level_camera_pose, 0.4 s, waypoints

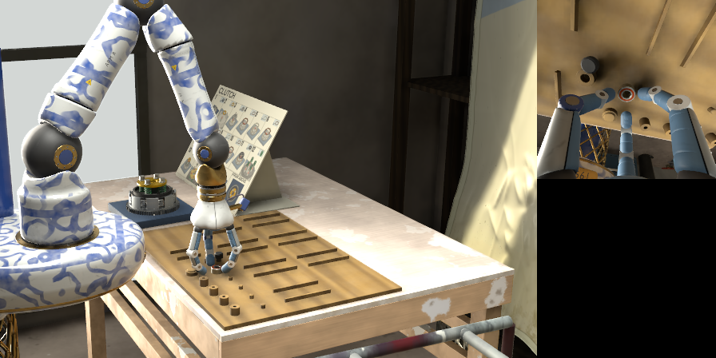R -113 679 1640, 0 100 0, 25 0 -97, 38, tips 0 -27 146, 24 14 147, -24 13 146. Base. Camera 708, 0 29 96, 100 -1 0
R472670660500600500525500403038t500500500i500500500m500500500 B500500500

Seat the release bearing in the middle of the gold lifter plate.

R472670660500600500525500403029t500504500i495497500m504498500
